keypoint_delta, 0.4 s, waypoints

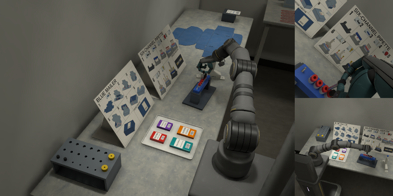R 315 823 1240, -2 100 2, -86 -3 51, 3, tips 15 27 90, 16 47 92, 5 37 55. Base. Camera 991, 1 63 78, 100 -2 0

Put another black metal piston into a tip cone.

R501506498491500504499499499t500503499i501496498m500500500 B500500500
